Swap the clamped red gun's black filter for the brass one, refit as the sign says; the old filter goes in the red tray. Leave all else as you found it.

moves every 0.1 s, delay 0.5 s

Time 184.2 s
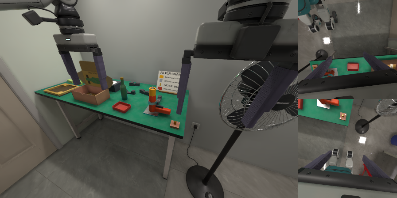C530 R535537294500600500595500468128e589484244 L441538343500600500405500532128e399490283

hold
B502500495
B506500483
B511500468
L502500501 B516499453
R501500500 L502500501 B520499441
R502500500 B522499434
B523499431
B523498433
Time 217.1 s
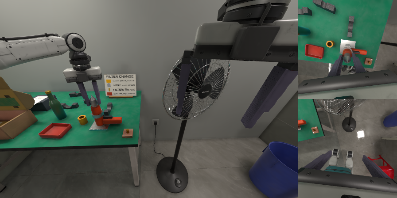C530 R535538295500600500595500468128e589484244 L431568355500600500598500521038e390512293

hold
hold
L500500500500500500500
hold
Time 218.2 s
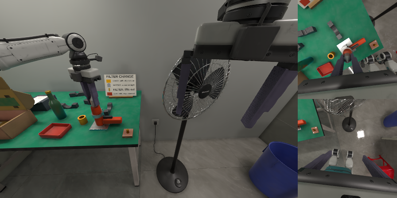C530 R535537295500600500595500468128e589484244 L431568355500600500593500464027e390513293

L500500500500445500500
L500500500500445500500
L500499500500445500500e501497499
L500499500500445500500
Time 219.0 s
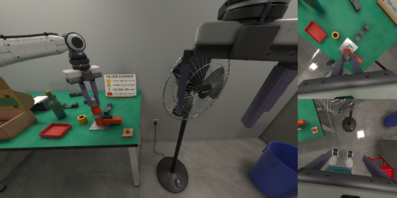C530 R535537295500600500595500468128e589484244 L431567355500600500546500589027e390510292

L500499500500444500500
L500499500500445500500
L500499500500445500500
L500500500499445500500
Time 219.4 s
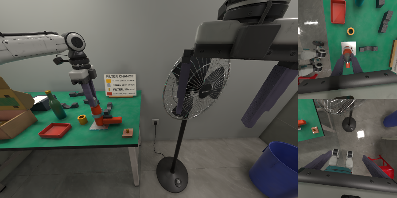C530 R535537295500600500595500468128e589484244 L431567355500600500465500594027e391507291

L500500500500445500500
L500500500500445500500
L500499500500445500500
L500499501500445500500
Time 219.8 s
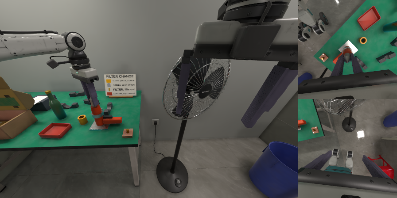C530 R535537295500600500595500468128e589484244 L431567355500600501407500537027e392505290

L500499500500445500500e502495498
L500500500501445500500
L500500500500445500500
L500499500500445500500
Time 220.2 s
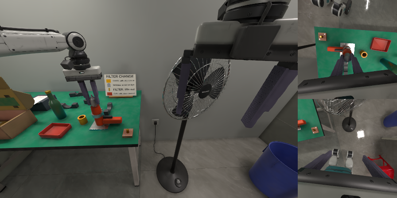C530 R535537295500600500595500468128e589484244 L431567355500600500410500456027e394501290

L500499500500444500500
L500500500501446500500
L500499500501457500500
L500499500500470500500
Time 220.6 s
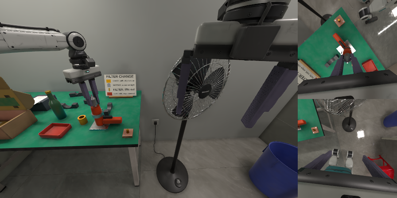C530 R535537295500600500595500468128e589484244 L431567355500600500472500404027e396498289

L500500500500484500500
L500500500500494500500
hold
hold
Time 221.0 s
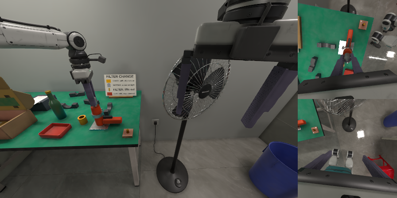C530 R535537295500600500595500468128e589484244 L431567355500600500543500410027e398495287

L500493500
L499484499500501500500
L494478494500504500500
L487480487500508500500
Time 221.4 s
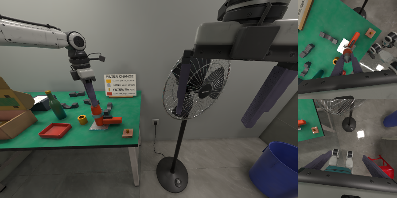C530 R535537295500600500595500468128e589484244 L431567355500600500567500426027e399493287

L479500480500512500500
L474523475499515500500
L474537475499516500500
L477541478500516500500
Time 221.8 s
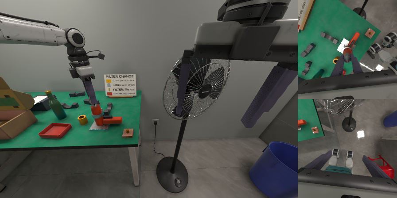C530 R535537295500600500595500468128e589484244 L430562354500600500566500425027e399492285

L481544481500516501500
L484546484499516501500
L488546488499515500500
L492544492500513500500
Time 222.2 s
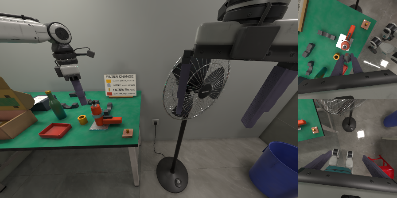C530 R535537295500600500595500468128e589484244 L421565345500600500551500414027e386499277

L496538495500508500500
L499530498
L500521500
L500513500
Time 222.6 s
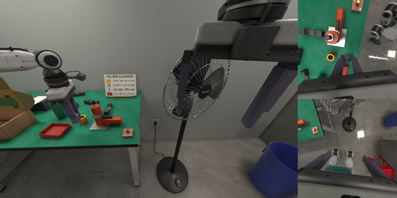C530 R535537295500600500595500468128e589484244 L413585338500600500528500404027e375513272

L500506500
hold
hold
L500502500500500500515
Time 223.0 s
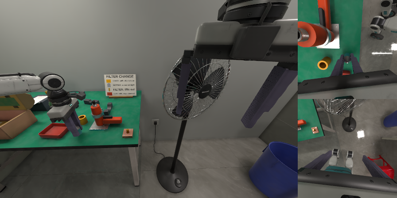C530 R535537295500600500595500468128e589484244 L411600336500600500519500402027e373520273

hold
hold
hold
hold
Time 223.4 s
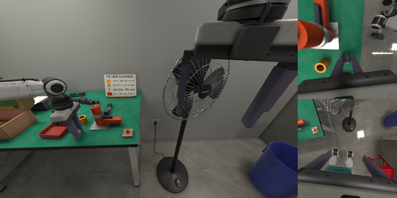C530 R535537295500600500595500468128e589484244 L411602336500600500519500402027e373520273

hold
L500497500
L500486500
L500473501500499500488
L501460501
L502453502
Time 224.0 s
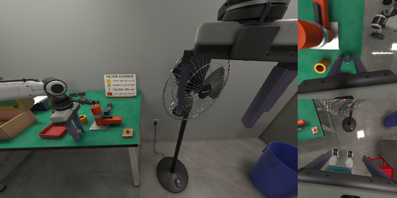C530 R535537295500600500595500468128e589484244 L411603336500600500519500402042e373520273

L506452506
L512454511
L517458517
L521462521
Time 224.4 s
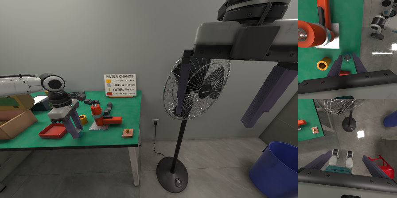C530 R535537295500600500595500468128e589484244 L411597336500600500519500402042e373518272

L526467525
L528474528
L526488526
L521502520
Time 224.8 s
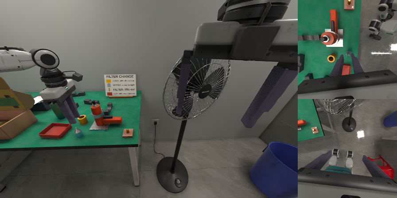C530 R535537295500600500595500468128e589484244 L414576339500600500520500402030e378508273

L511512511
L503516504
L499511500
L500504500
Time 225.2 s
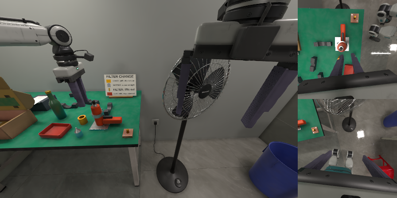C530 R535537295500600500595500468128e589484244 L426561351500600500520500402030e395495285

hold
L500500500500500500470
hold
hold
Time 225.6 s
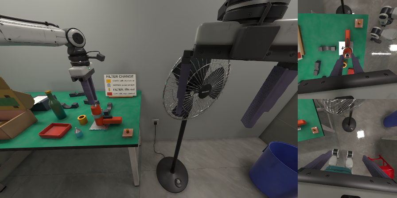C530 R535537295500600500595500468128e589484244 L431566355500600500519500402030e398495288

hold
hold
hold
hold
hold
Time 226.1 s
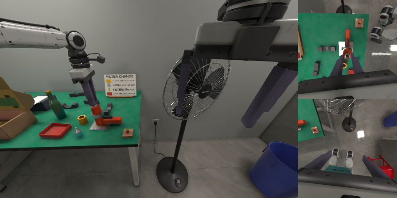C530 R535537295500600500595500468128e589484244 L431566355500600500519500402030e397495288

L500495500
L500488500
L498476500500501500500
L494464499501503500500
L479463495502506501500
L464481490501509501500
L456505489499510500500
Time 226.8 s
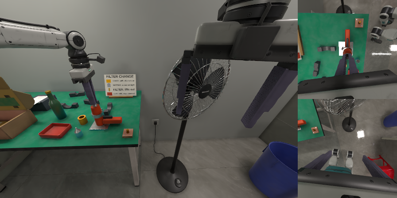C530 R535537294500600500595500468128e589484244 L431566354500600499519499402011e398495287

L456516489499510500500
L458521489500510501500
L459524489500510501500
L460527489499511501500
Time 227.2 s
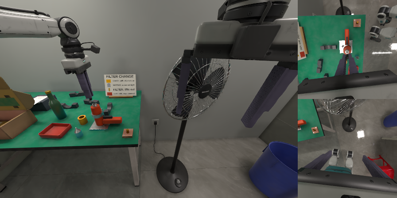C530 R535537295500600500595500468128e589484244 L424555353500600501513501401011e393495283

L461529490499511501500
L463530490500510501500
L464530491500510501500
L467530492500510500500e485536490
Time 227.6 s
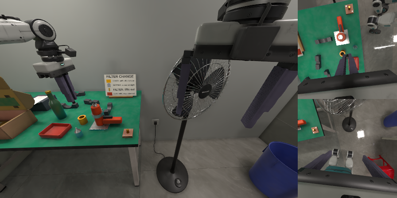C530 R535537295500600500595500468128e589484244 L406562348500600501497501400011e381505276

L472530493499509501500e490526490
L482526495500508501500e494515492
L489521497500505501500
L495512498
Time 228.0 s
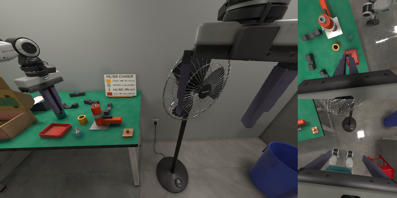C530 R535537295500600500595500468128e589484244 L389575344500600500481500402011e372521271

L498504499500501500500
hold
hold
L500508500
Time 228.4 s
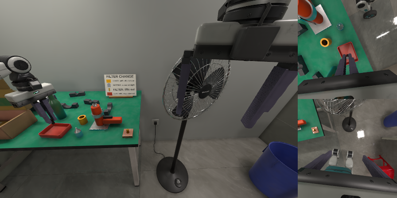C530 R535537295500600500595500468128e589484244 L379586342500600500470500405011e369528268

L500517500
L501520500
L501518500
L500514500
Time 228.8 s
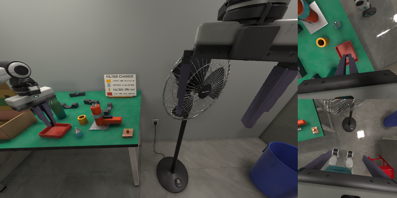C530 R535537295500600500595500468128e589484244 L378589341500600500467500406011e368528267

L500510500
hold
L500501500
hold
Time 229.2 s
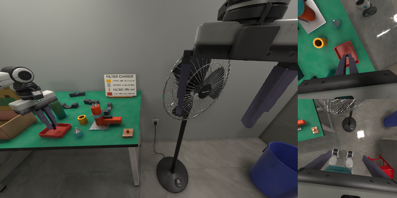C530 R535537295500600500595500468128e589484244 L378595341500600500467500406011e368529267

hold
L500500500500500500517
hold
hold
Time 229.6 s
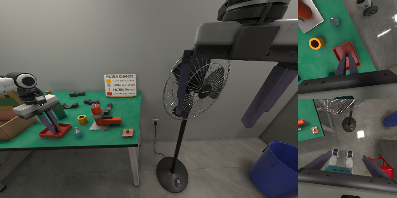C530 R535537295500600500595500468128e589484244 L378599341500600500467500405011e368529267

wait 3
L500492500
L500479500
L504466500500499500504
L511457499e503493506
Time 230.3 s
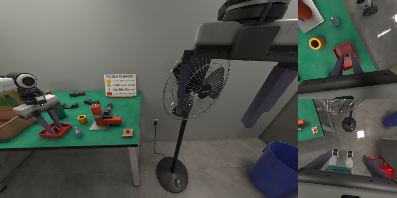C530 R535537295500600500595500468128e589484244 L378599341500600500467500405028e368529267

L521457499499499500500e506479504
L532462499500498500500e510468507
L540469500500498500500e512468506
L545476499500498500500
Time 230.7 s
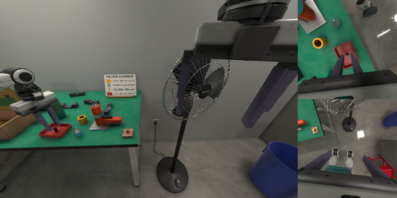C530 R535537295500600500595500468128e589484244 L378593341500600500467500405028e368529267

L548482499500498499500
L550486499500498499500
L551491499500498499500
L551495499500497499500
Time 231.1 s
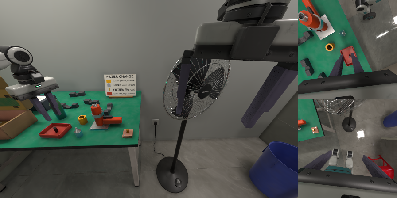C530 R535537295500600500595500468128e589484244 L389575341500600500470500405032e371521269

L552498499e520482515
L552501500501498499500e521484516
L551504500501498499500e524484516
L551506500500498499500e527484517
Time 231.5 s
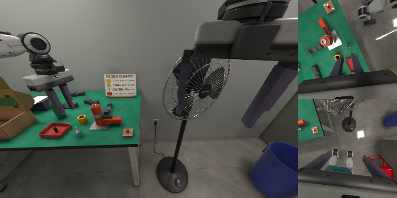C530 R535537295500600500595500468128e589484244 L413567340499600500473499404032e380505274

L550510500500497499500
L549513500e527494520
L548518499501498499500e521506524
L545523500501497499500e519514527
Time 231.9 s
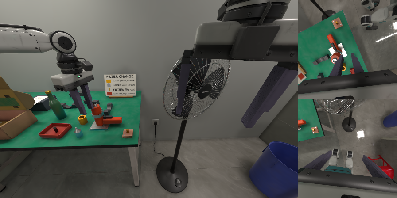C530 R535537295500600500595500468128e589484244 L433568340499600500476500403032e387499279

L539528501e517517527
L531533501501498499500e515518523
L521533501501497498500
L510529501500497499500
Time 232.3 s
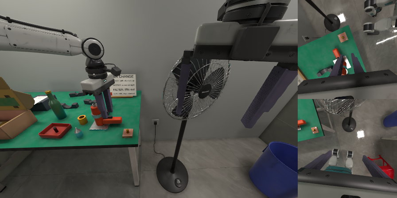C530 R535537295500600500595500468128e589484244 L455572339499600499479499402032e400493288

L502520501
L500509501
hold
hold
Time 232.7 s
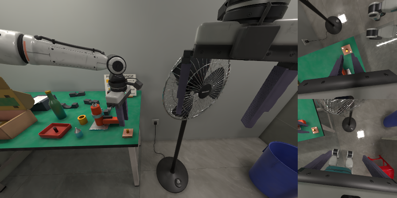C530 R535537295500600500595500468128e589484244 L471586339499600500482500402032e409499299

hold
L500507500500500499496
L500514499
L500516499
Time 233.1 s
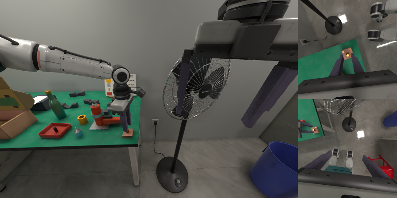C530 R535537295500600500595500468128e589484244 L473592339499600500484499401032e412502302

L501513499
hold
L500502500
hold
L500500500500500500472
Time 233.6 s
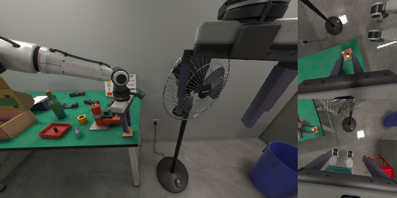C530 R535537295500600500595500468128e589484244 L473595339500600500484500401028e411503303

hold
hold
hold
hold
hold
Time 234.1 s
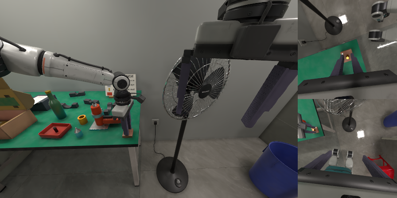C530 R535537295500600500595500468128e589484244 L473599339500600500484500401028e412504304

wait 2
L500493500
L499483500
L493471503
L486464506
L477462509
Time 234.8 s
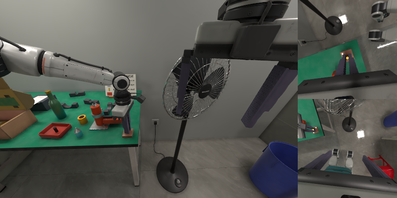C530 R535537295500600500595500468128e589484244 L473599339500600500484500401011e412504304

L470463511500500501500
L465465513e480500488
L463467514
L462470515
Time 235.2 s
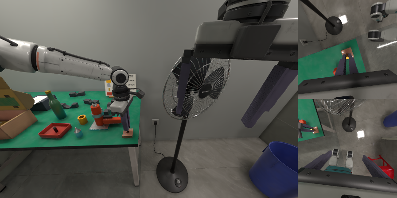C530 R535537295500600500595500468128e589484244 L471592339500600500484500401011e410502301

L462471515
L461473515
L461477514
L466486513
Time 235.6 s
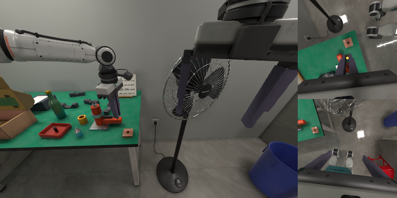C530 R535537295500600500595500468128e589484244 L459576344500600500484500401011e402500295

L473495511
L485505506
L495510502
L500508500
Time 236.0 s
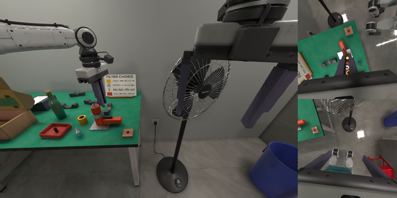C530 R535538295500600500595500468128e589484244 L443563350500600500484500401011e396501291

hold
hold
hold
L500503500
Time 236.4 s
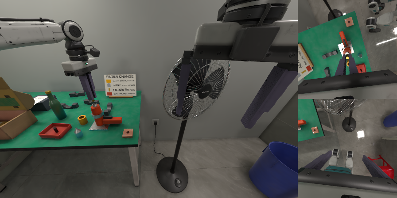C530 R535538295500600500595500468128e589484244 L431561355500600500484500401011e394502290

L500506500
L500508500
L500508500
L500508500
L500507500
